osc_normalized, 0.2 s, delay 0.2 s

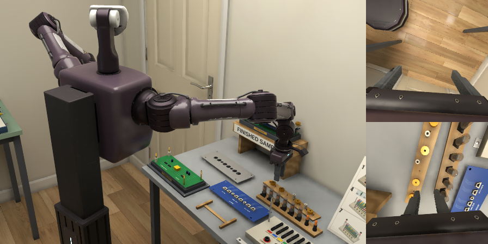R 540 -425 900, 0 0 -100, -100 0 0, 30. L 344 508 966, 0 0 -100, 0 100 0, 110. Base. Camera -716 -944 1741, 70 57 -42, 63 -77 1

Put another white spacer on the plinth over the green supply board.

[0.044, -0.126, -0.128, -0.014, 0.002, -0.071, 0.45, 0.000, 0.000, 0.000, 0.000, 0.000, 0.000, -1.00, 0.000, 0.000, 0.000]
